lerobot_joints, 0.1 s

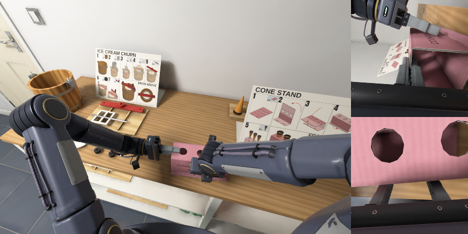R joints -45 24 -10 128 -39 33 66, 351 -54 845, 26 1 -97, 1 -100 -1, 60. L joints 25 44 10 113 63 72 -65, 402 59 896, 0 -100 0, 0 0 -100, 2. Torso joints 420. Base. Head 9 45. Camera 53 13 1437, 70 11 -70, 15 -99 0
{"right_j1.pos": -44.6, "right_j2.pos": 24.3, "right_j3.pos": -10.2, "right_j4.pos": 127.7, "right_j5.pos": -39.2, "right_j6.pos": 33.1, "right_j7.pos": 66.2, "right_grip.pos": 55, "left_j1.pos": 24.7, "left_j2.pos": 44.3, "left_j3.pos": 10.1, "left_j4.pos": 113.5, "left_j5.pos": 63.2, "left_j6.pos": 72.2, "left_j7.pos": -65.2, "left_grip.pos": 2, "t1.pos": 420.3, "forward.pos": 0.0, "left.pos": 0.0, "turn_left.pos": 0.0, "pan.pos": 8.6, "tilt.pos": 44.6}

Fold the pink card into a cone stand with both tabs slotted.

{"right_j1.pos": -45.1, "right_j2.pos": 23.8, "right_j3.pos": -10.0, "right_j4.pos": 127.9, "right_j5.pos": -39.0, "right_j6.pos": 33.6, "right_j7.pos": 66.6, "right_grip.pos": 55, "left_j1.pos": 24.7, "left_j2.pos": 44.1, "left_j3.pos": 10.2, "left_j4.pos": 113.5, "left_j5.pos": 63.2, "left_j6.pos": 72.3, "left_j7.pos": -65.0, "left_grip.pos": 0, "t1.pos": 420.3, "forward.pos": -0.1, "left.pos": 0.0, "turn_left.pos": 0.0, "pan.pos": 8.6, "tilt.pos": 44.6}
